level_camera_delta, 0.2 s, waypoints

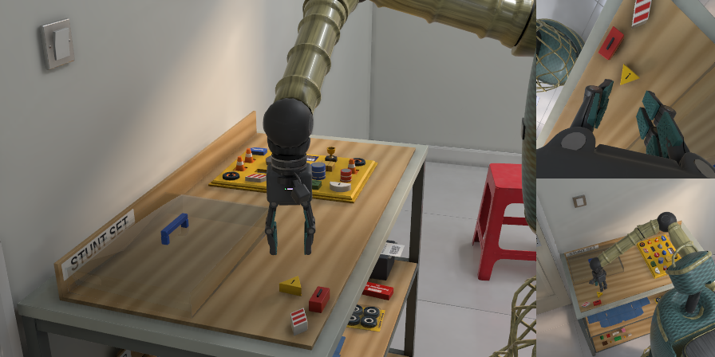R 24 611 1175, 0 100 0, -100 0 4, 51. Camera 1512, -1 38 92, 100 3 0

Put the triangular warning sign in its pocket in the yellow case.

R500518476499489501500
